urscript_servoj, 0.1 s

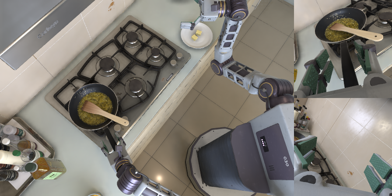R joints 21 44 54 128 -123 87 -21, 432 -598 425, 99 -14 -7, -11 -93 35, 112. L joints 69 -1 -39 54 -113 64 -33, 787 -135 147, 34 -74 -58, -91 -41 0, 61. Torso joints 296. Camera 645 35 1135, -4 -35 -94, -99 11 0
servoj([0.3659, 0.7697, 0.9488, 2.2348, -2.1462, 1.5242, -0.3713]) # right
rq_move(0) # right
servoj([1.1970, -0.0100, -0.6797, 0.9440, -1.9682, 1.1228, -0.5761]) # left
rq_move(115) # left
set_torso([0.296])

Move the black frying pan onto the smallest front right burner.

servoj([0.3661, 0.7702, 0.9484, 2.2356, -2.1461, 1.5244, -0.3705]) # right
servoj([1.1979, -0.0408, -0.6972, 0.8859, -1.9752, 1.0921, -0.5933]) # left
rq_move(133) # left
